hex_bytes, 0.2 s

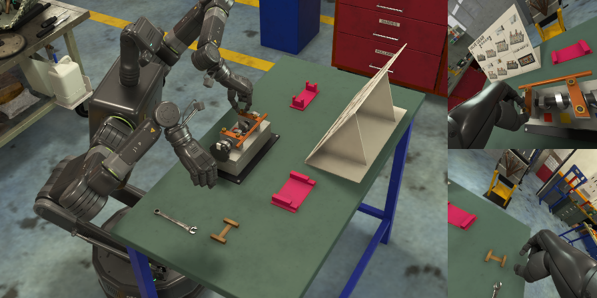R -127 1068 1064, 0 100 0, 73 0 -68, 10, tips 15 29 125, 15 65 126, 6 44 74, -10 40 66, -21 39 59. L -23 1128 1455, 0 100 0, -99 0 10, 0, tips 15 -36 124, 16 -58 125, 6 -44 64, -9 -41 57, -21 -41 52. Camera 2119, -5 67 74, 100 7 0

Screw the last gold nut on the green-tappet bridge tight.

7FF800800800800801E498008008008008008008008008008008008008008008008018008008037FDD45FFF8008008008008008008017F37F87F47F67F87FD7F67F0
